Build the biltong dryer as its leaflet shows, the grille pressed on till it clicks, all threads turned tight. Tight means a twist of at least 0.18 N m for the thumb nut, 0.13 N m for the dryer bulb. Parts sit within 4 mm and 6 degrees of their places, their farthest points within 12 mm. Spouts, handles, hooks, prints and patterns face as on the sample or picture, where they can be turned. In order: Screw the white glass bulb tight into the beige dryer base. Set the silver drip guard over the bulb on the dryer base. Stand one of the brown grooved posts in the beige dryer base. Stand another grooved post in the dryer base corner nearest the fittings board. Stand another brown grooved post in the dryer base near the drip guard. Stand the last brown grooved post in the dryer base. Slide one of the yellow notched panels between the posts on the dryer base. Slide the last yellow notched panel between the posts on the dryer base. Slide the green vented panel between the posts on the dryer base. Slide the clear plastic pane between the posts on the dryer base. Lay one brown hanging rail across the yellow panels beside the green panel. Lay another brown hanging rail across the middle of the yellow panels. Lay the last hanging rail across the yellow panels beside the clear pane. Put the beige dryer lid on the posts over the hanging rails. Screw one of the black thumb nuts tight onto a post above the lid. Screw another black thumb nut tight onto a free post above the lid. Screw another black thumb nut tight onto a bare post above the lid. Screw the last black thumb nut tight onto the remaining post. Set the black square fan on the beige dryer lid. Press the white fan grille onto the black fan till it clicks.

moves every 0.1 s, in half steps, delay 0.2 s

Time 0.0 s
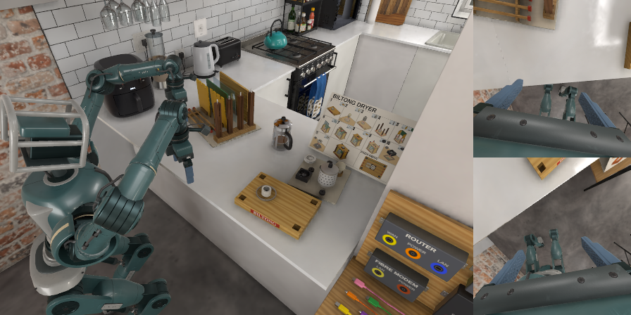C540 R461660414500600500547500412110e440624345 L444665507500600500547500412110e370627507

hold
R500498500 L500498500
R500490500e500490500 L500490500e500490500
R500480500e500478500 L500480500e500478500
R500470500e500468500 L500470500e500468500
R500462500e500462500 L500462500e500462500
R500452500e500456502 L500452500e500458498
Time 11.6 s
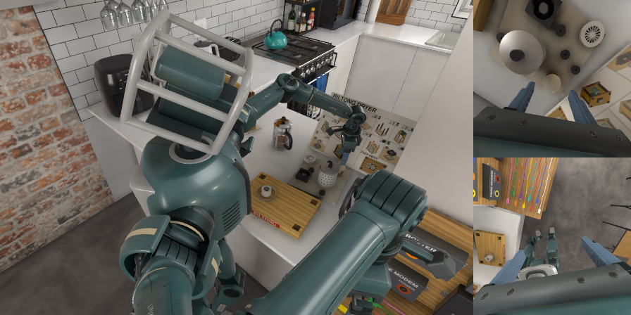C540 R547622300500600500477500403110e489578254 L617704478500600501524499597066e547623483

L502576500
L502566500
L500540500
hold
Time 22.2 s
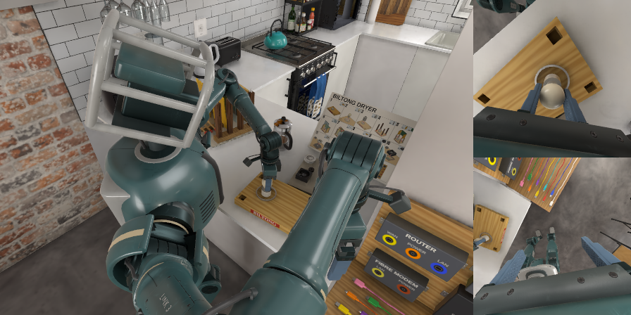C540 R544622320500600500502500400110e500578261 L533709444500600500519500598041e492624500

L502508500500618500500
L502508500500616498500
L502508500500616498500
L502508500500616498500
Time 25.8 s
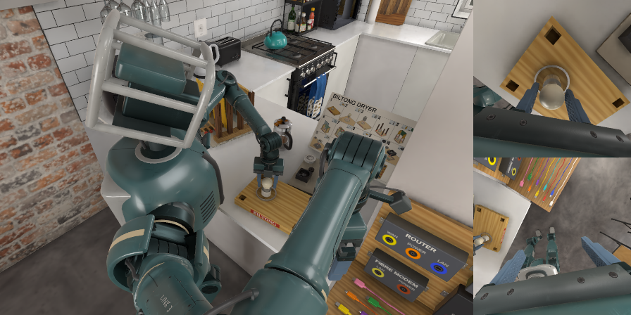C540 R544622320500600500502500400110e500577261 L534709444501600499600500505051e491626500

L500500500500388500500
L500500500500388500500e502498500
L500500500500386500500
L500500498500388500500
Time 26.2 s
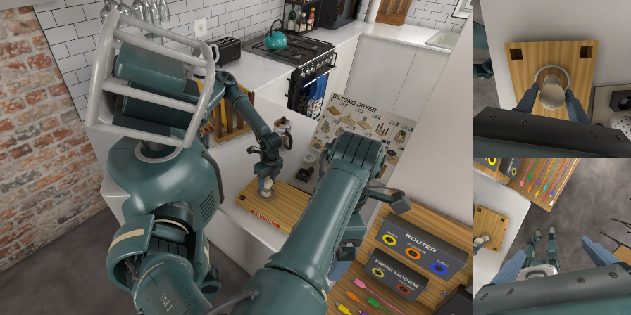C540 R544622320500600500502500400110e500578261 L533709444500600500565500576051e491627500

L500500500498388500500
L500500502500388500500
L500500500500388500500
L500500500500388500500e500502500
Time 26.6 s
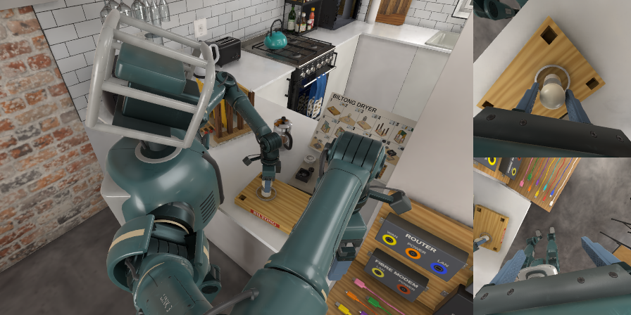C540 R544622320500600500502500400110e500578261 L533709443501600500500500600051e491628500

L500500500500388500500
L500500500500388500500
L498500500498388500500
L500500500498388500500e500500498
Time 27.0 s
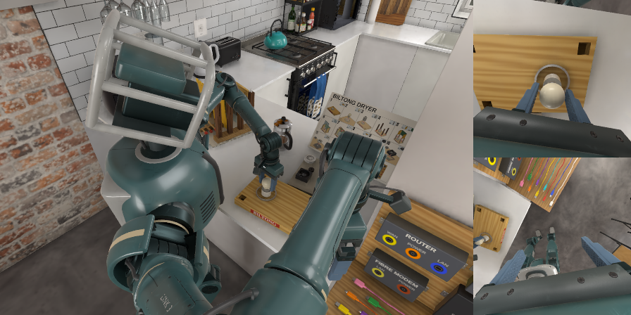C540 R544622320500600500502500400110e499578261 L533709444500600500421500561051e490629500

L500500500500396500500
L502500498500434500500
L500502500500474500500
L500500500
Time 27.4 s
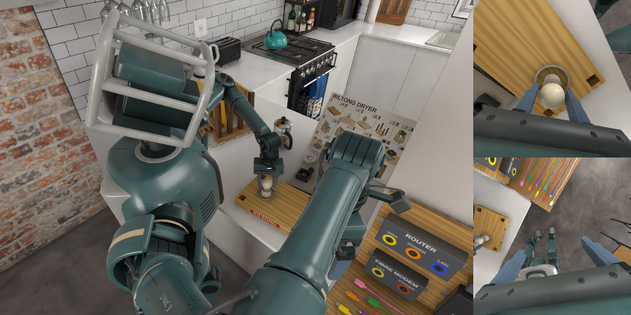C540 R544622320500600500502500400110e500577261 L533709443501600500400501491051e490629500

L500500500500500500497
hold
L500500500500500500497
L500500500500500500497
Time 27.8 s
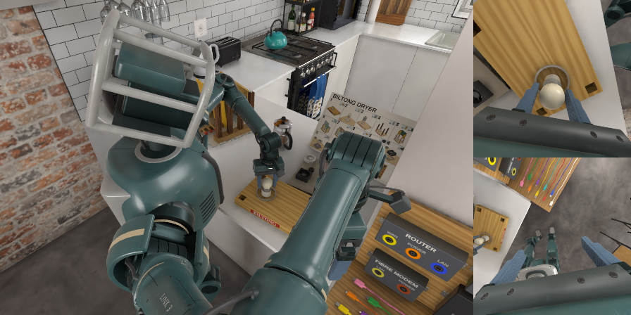C540 R544622320500600500502500400110e500577261 L533710443501600500401501486048e490630500

L500500500500500500497
L500500500500500500497
L500500500500500500497
L500500500500500500497
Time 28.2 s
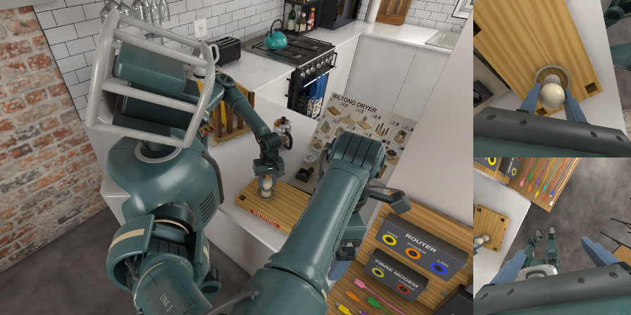C540 R544622320500600500502500400110e500577261 L533710443501600500401501486042e490630500

hold
L500500500500500500497
L500500500500508500500
L500500500500546500497
L500500500500586500500
L500500500500608500500
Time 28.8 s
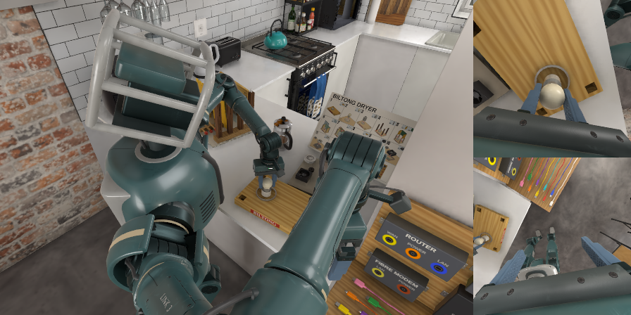C540 R544622320500600500502500400110e500577261 L533710443501600500400501491041e490630500

L500500500500612500500e504492499
L500500500502612500500
L500500500502612500500
L500500500500612500500
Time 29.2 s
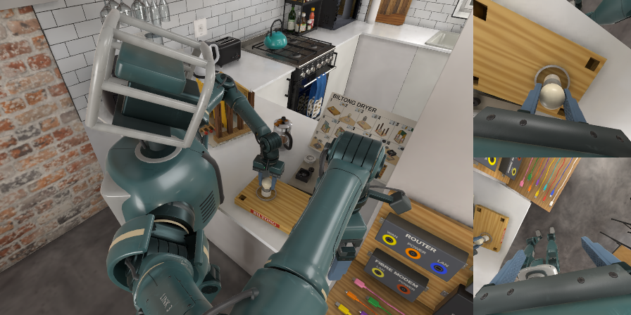C540 R544622320500600500502500400110e500577261 L533710443500600499422501562041e490629500

L500500500500612500500e504492499
L500500500500612500500
L500500500500612500500
L500500500500612500500
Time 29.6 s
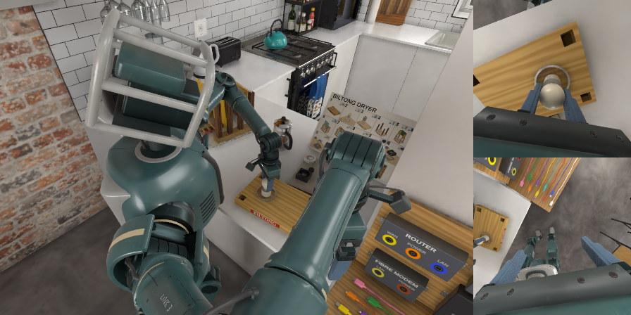C540 R544622320500600500502500400110e500578261 L533710443500600500491500600041e491628500

L500500500500612498500
L502500500500612498500e504492499
L502500500500612500500
L502500500502612500500
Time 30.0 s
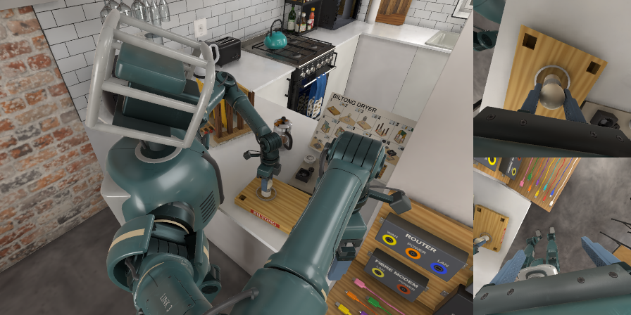C540 R544622320500600500502500400110e500578261 L533710443501600499565500576041e491627500

L502500500502612498500
L502500500500614498500e504494499
L502500500500612498500
L502500500500612498500
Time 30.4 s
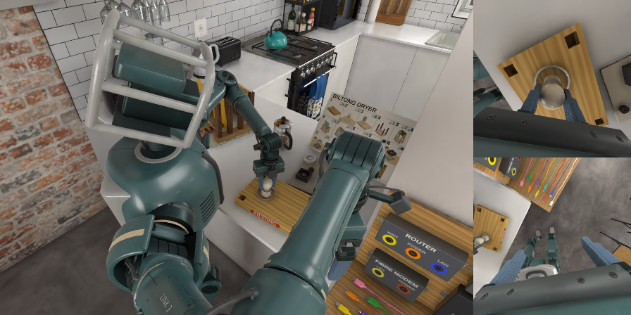C540 R544622320500600500502500400110e499578261 L533710444500600500600500505041e492626500

L502500500500612498500
L502500500500612498500e504492499
L500500500500612498500
L500500498500612500500
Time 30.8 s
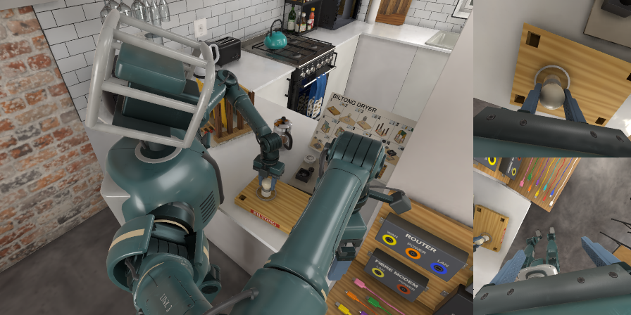C540 R544622320500600500502500400110e500577261 L533710444500600500572500431041e492625499

L500500498500612500500
L500500500500612500500
L500500500500612500500
L500500500500612500500
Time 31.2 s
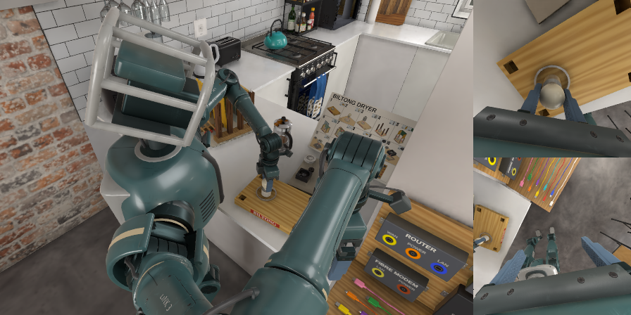C540 R544622320500600500502500400110e500577261 L533710444500600500500500400041e493624499

L500500500500604500500
L500500500500568500500
hold
L500500500500504500500
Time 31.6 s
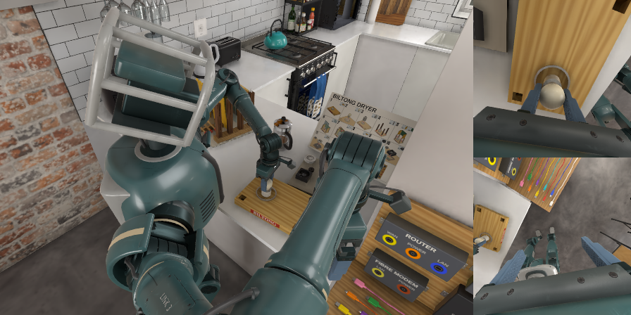C540 R544622320500600500502500400110e500577261 L533710443500600500432500427041e493624499

hold
L500500500500500500510
hold
hold
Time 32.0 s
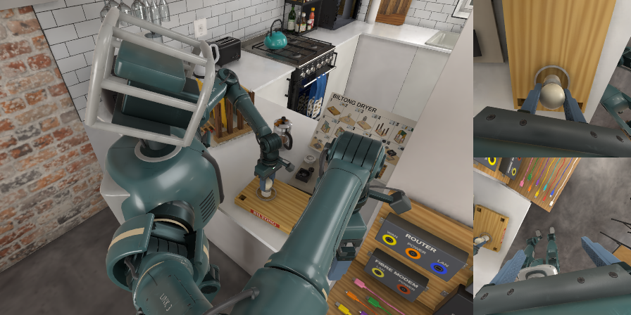C540 R544622320500600500502500400110e500577261 L533710443500600500428500431042e493624499

hold
L500500500500492500500
L500500500500456500500
L500500500500414500500
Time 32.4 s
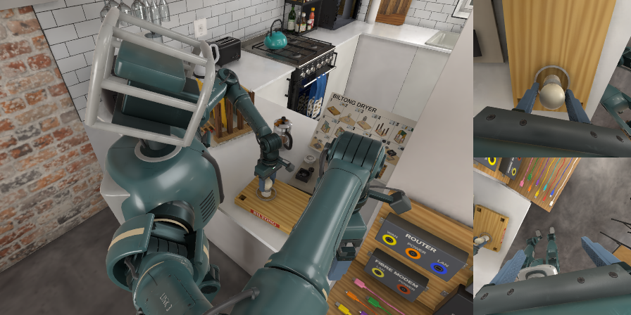C540 R544622320500600500502500400110e500577261 L533710443500600500429500429051e493624499

L500500500500392500500
L500500500500388500500
L500500500500388500500e500502502
L500500500500388500500
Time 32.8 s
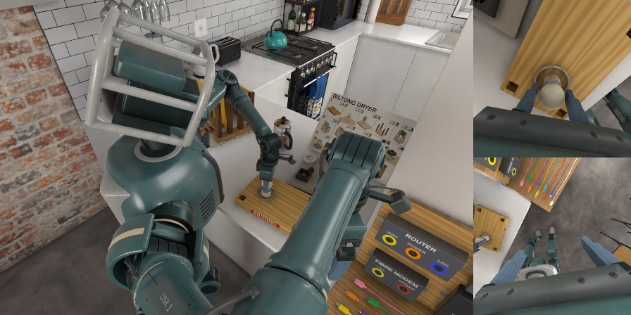C540 R544622320500600500502500400110e500577261 L533710443500600500491500400051e492626500

L500500500498388500500
L500500500498388500500
L500500500500388500500e500498502
L500500500500388500500
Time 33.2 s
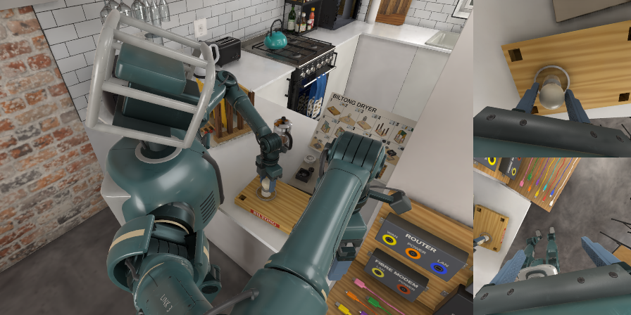C540 R544622320500600500502500400110e499578261 L533710443500600499566499424051e491627500

L500500500500388500500
L500500500500388500500
L500500500500388500500
L500500500500390500500
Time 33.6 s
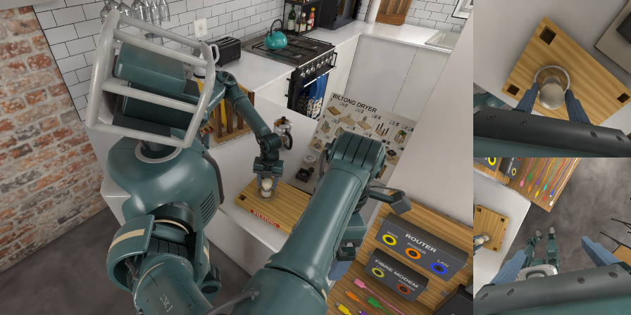C540 R544622320500600500502500400110e500578261 L533710443500600500600500496051e491628500

L500500502500390500500e498500502
L500500500500388500500
L500500500500388500500
L500500500500388500500
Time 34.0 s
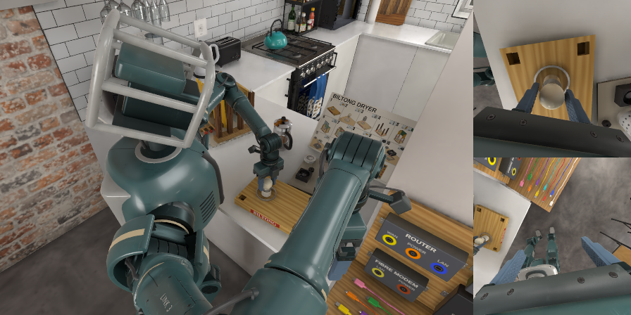C540 R544622320500600500502500400110e500578261 L533710444500600500573500569051e491628500

L500500500500388500500
L500500500500388500500e498502502
L500500500500388500500
L500500500500388498500
